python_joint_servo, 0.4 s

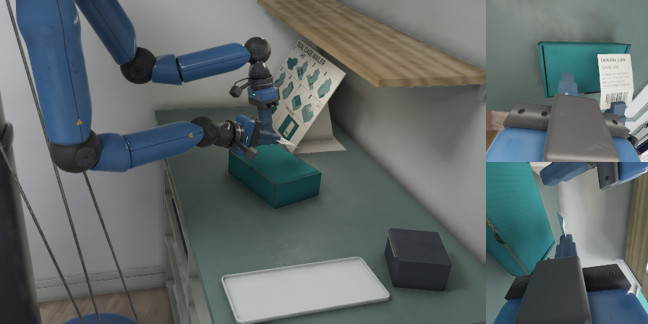R joints -27 -3 92 -27 -17 -62, 580 2 166, 91 31 -28, 26 9 96, 0. L joints -8 22 82 8 -95 19, 598 117 141, 15 -15 -98, 17 -97 18, 0. Torso joints 832. Base. Camera 159 -1195 735, 24 86 -45, 97 -25 5
right.servo_j([-0.464, -0.060, 1.611, -0.468, -0.296, -1.084])
right.gripper.move(0.000)
left.servo_j([-0.132, 0.390, 1.439, 0.133, -1.658, 0.335])
left.gripper.move(0.000)
torso.move(0.832)
base.move(0.000, 0.000, 0.000)

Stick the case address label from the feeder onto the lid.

right.servo_j([-0.512, -0.054, 1.564, -0.661, -0.283, -0.880])
left.servo_j([-0.119, 0.392, 1.434, 0.172, -1.688, 0.480])
